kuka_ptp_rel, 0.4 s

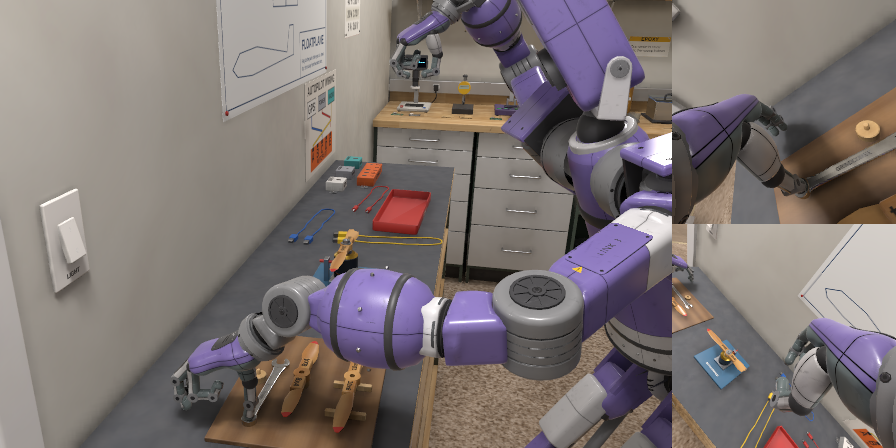R joints 69 109 12 116 115 -96 28, 306 -359 419, 0 0 -100, 100 0 0, 11, tips 18 28 106, 18 66 108, 6 44 74, -10 40 66. L joints 100 35 -79 68 64 -44 19, 699 162 31, 10 -4 -99, -94 33 -10, 75, tips 16 -2 125, 23 -92 126, 6 -92 125, -10 -40 66. Torso joints 419. Base. Camera 623 916 583, -11 -93 -35, -99 12 1

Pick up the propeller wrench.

R: PTP_REL {A1 0.06, A2 -0.03, A3 -0.03, A4 0.00, A5 -0.01, A6 -0.04, A7 -0.01}
R: GRIP(11.0)
L: PTP_REL {A1 0.32, A2 -1.61, A3 0.84, A4 -5.25, A5 3.42, A6 0.66, A7 -5.36}
L: GRIP(74.5)
L: SET_thumb({thumb_x -1.5, thumb_y -0.8, thumb_z -1.0})
